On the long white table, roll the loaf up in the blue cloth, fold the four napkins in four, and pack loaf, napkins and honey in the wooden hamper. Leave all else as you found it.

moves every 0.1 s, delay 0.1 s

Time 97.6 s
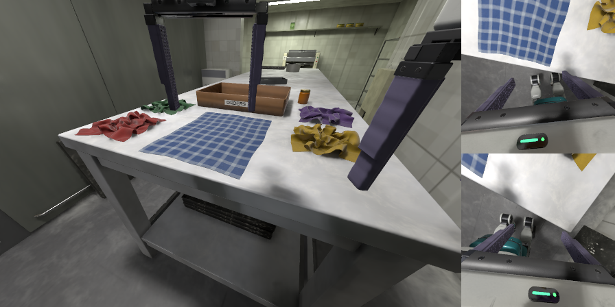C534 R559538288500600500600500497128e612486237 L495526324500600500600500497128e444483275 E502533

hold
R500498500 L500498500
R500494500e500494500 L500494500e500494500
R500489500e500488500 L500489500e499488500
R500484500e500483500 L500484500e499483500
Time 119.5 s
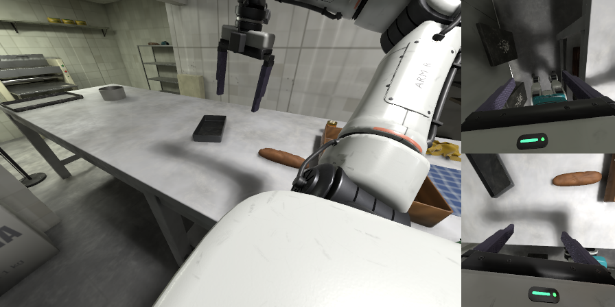C536 R509541376486598512571518432128e578498328 L417525263500600500546500589128e439483196 E438535

R552530531495538501500e517517500
R551532526495535500500e515517500
R548534521495533499500e513517499
R545534516495531499500e512516499
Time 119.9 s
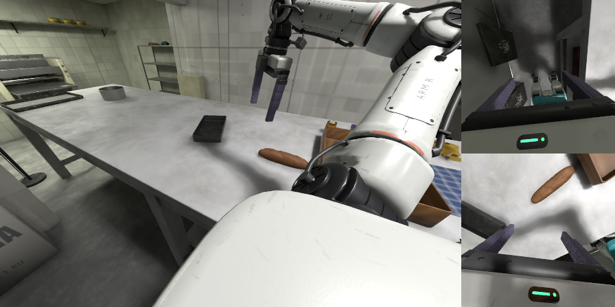C536 R531554390490599510521512403128e586506328 L417525263500600500546500589128e439483196 E438535

R541533511495528498500e510515500
R537531508495525498500e509514500
R532529505496522498500e507513501
R527526503497518497500e506511500
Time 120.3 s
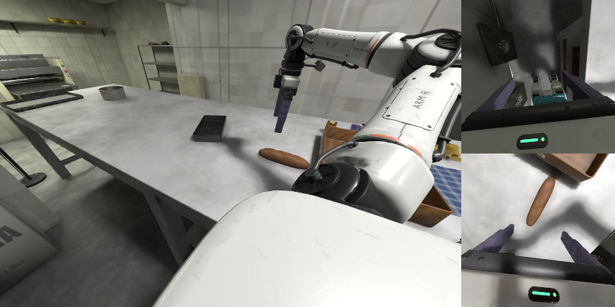C536 R549569396495600505478504403128e590513328 L417525263500600500546500589128e439483196 E438535

R522522501497515497500e504510501
R518518500497512498500e503508501
R513514500498509498500e503506500
R509509500499506498500
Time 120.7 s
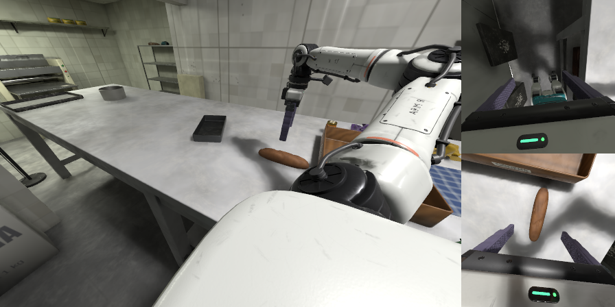C536 R560579397498600501455500411128e593518329 L417525263500600500546500589128e439483196 E438535

hold
hold
hold
R500512500500500500488
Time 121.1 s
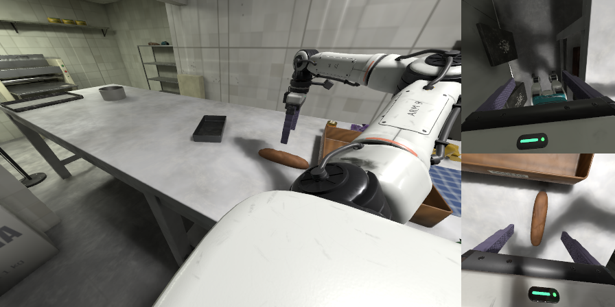C536 R562581397500600500450500413128e593518329 L417525263500600500546500589128e439483196 E438535

R500524500500500500475
R500528500
R500527501500499500463
R500526500
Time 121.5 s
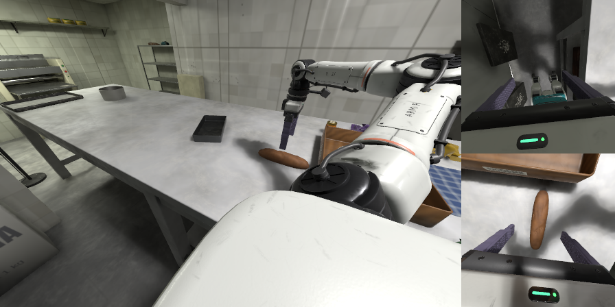C536 R562590397500600500450500413115e593520329 L417525263500600500546500589128e439483196 E438535

R500527500500500500492
R500527500
R500527500
R500527500e501509502
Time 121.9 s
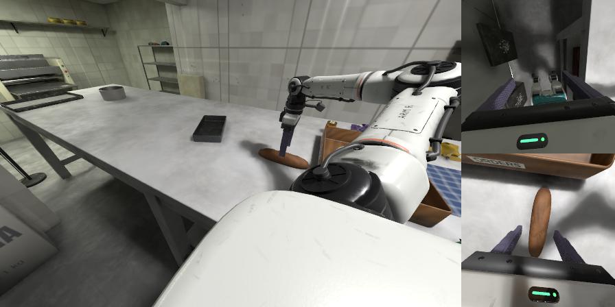C536 R562602397500600500451500413086e593522330 L417525263500600500546500589128e439483196 E438535

R500525500
R500515500
hold
hold
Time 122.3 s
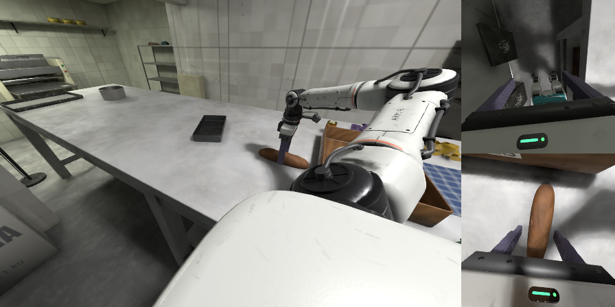C536 R562611397500600500451500413086e593525332 L417525263500600500546500589128e439483196 E438535

hold
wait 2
R500500500500499500497
hold
hold
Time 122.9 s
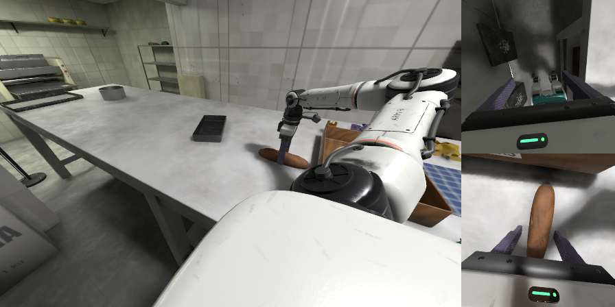C536 R562611397500600500451500413086e593525332 L417525263500600500546500589128e439483196 E438535

R500500500500500501497
hold
R500500500500500500497
R500500500
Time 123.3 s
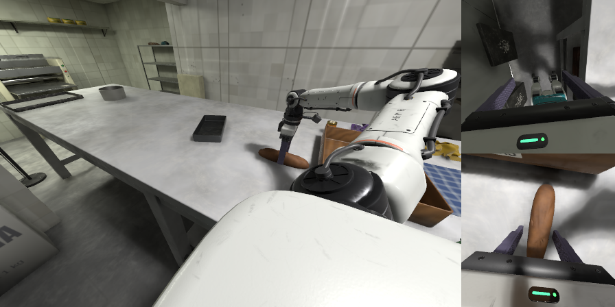C536 R562611397499600500451500413080e593525331 L417525263500600500546500589128e439483196 E438535

R500500500500500500497
hold
R500500500500500500497
hold
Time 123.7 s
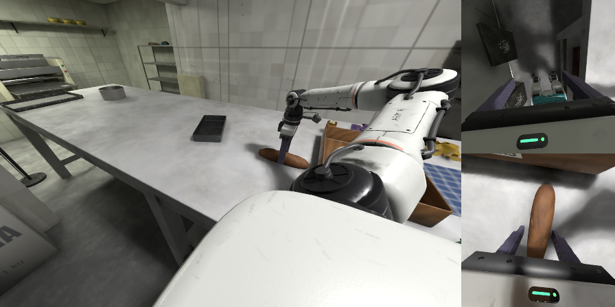C536 R562611397500600500451500413074e593525331 L417525263500600500546500589128e439483196 E438535

R500500500500500500497
hold
R500500500500500500497
hold
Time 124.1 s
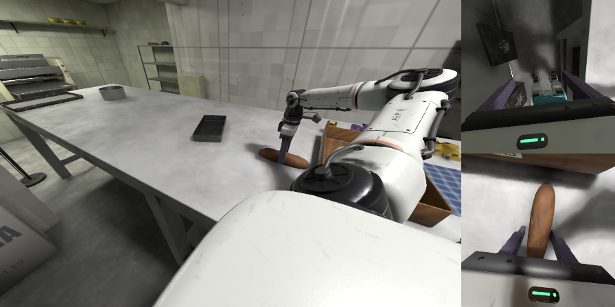C536 R562611397500600500451500413068e593525331 L417525263500600500546500589128e439483196 E438535

R500500500500500500497
hold
R500500500500500500497
hold
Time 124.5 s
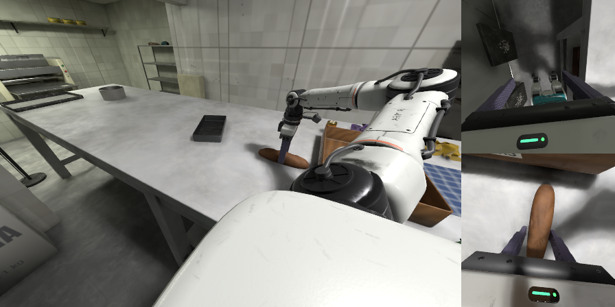C536 R562611397500600500451500413062e593525331 L417525263500600500546500589128e439483196 E438535

R500500500500500500497
hold
R500500500500500500497
hold
R500500500500500500497
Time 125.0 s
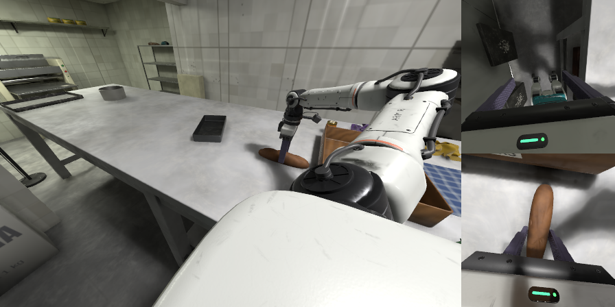C536 R562611397500600500451499413056e593525331 L417525263500600500546500589128e439483196 E438535

R500500500501500500497
R500500500501500500497
R500500500500500500497
R500500501500500500497
hold
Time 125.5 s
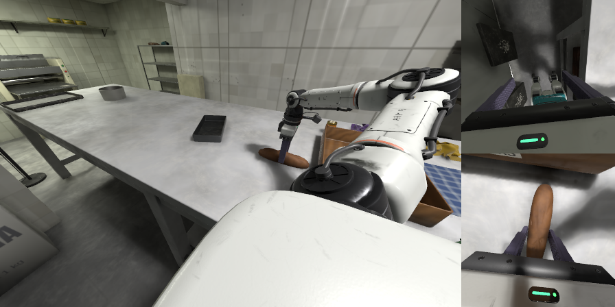C536 R562611397500600500451500413055e593525331 L417525263500600500546500589128e439483196 E438535

R500497501500500500497 L499504496500504500494
R499491500 L498512488500511500500
R498486500 L497517481500515500487
R498484500 L497518479500517500500
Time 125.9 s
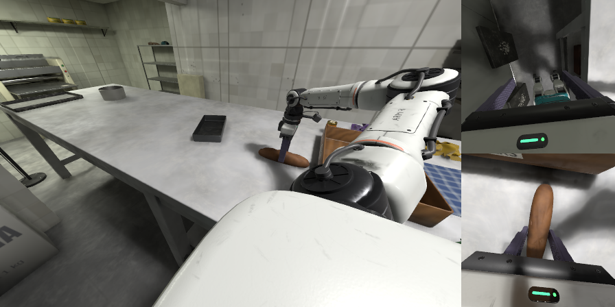C536 R562610397499600500451500413055e593524331 L417527261500600500553500585128e437483192 E438535

R499484500 L497518480500517500487e489503474
R499485500 L498518481500517500500e490504476
R498485501 L497517480500517500494e490506477
R498485500 L497518480500517499500e490508478
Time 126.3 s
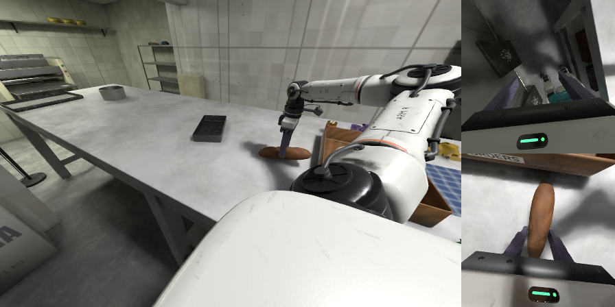C536 R561603398499600500451500413055e593523330 L416536252499600500573500569109e432485181 E438535

R498485500500500500497 L497519481500517499492
R497486499 L498519481500516500500
R496487498 L498519482500516500493
R496488498 L498519482499517500500
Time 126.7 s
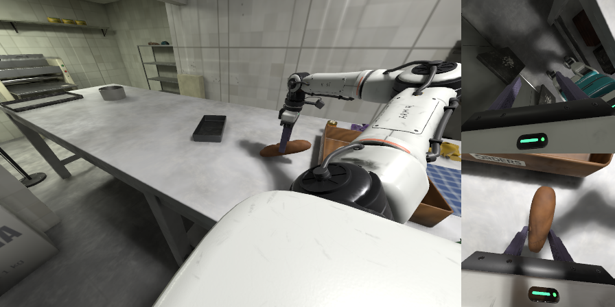C536 R560597397499600500451500413055e593522330 L414544244500600501588500547095e428489170 E438535

R496488498 L497519482499517500493
R496488498 L497519482500517500500e493510481
R496487498 L498520482500517500493
R496487497500500500497e500500500 L498520481500516500500
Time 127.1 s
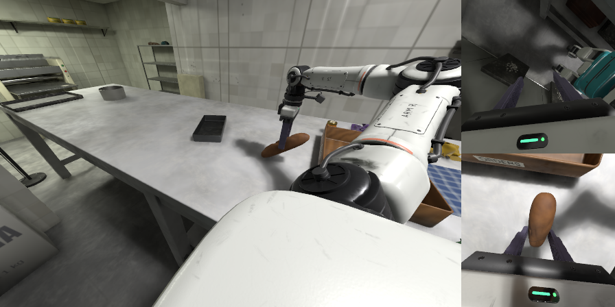C536 R558592397500600500451500413055e593521330 L413552236500600500597500523081e424494162 E438535

R496488497 L498520482500516500493
R496488498 L498519482500517500500
R496487498 L498519482500517500492
R496487498500500500497 L498519482499517500500
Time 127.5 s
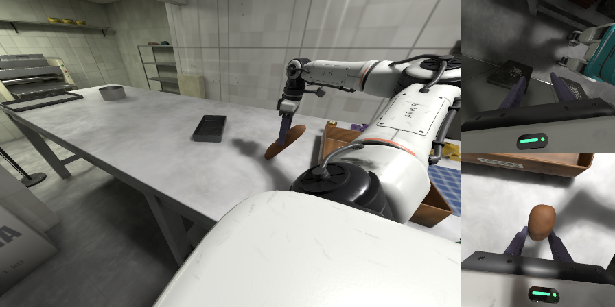C536 R557587396500600500451500413055e593520329 L413561228500600500600500497067e421501153 E438535

R496487498 L498520482499517500493e498513483
R496488498500500500497 L497520482500516500500e500513482
R496488498 L497519482500516500493
R495487498 L498519481500517500500
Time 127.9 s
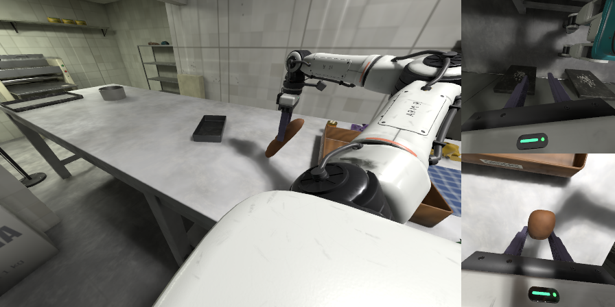C536 R555581395500600500451500413055e592519329 L412570220500600500596500472052e420507145 E438535

R496490498 L499515486500513500500
L499507493500506500500
R500499500
hold
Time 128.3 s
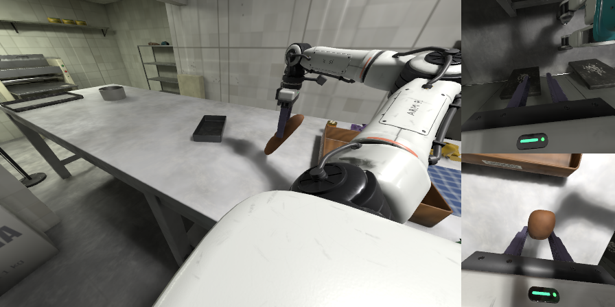C536 R553577394500600500451500413054e592518330 L411576214500600501589500454045e420513140 E438535

hold
R500499500500500500493 L500500500
hold
R500499500
hold
